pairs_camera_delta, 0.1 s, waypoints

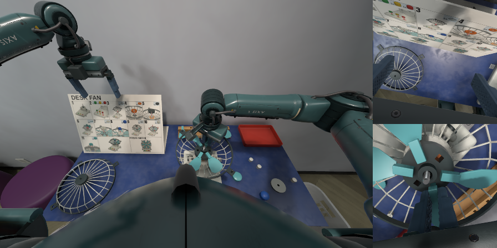R 86 72 502, 7 61 79, -79 -45 43, 11. L -310 -109 450, -1 68 74, 100 1 0, 110. Base. Head 0 48. Camera 1388, 0 -67 -74

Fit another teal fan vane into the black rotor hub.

R: position x=+3 y=+2 z=+2 rotation rx=+0.6 ry=-0.1 rz=+0.7 grip=-11 | L: position x=+0 y=-1 z=+1 rotation rx=+0.6 ry=+0.0 rz=-0.6 | base forward=+0 left=+0 turn_left=+0.0 | head pan=-0.6 tilt=-0.2
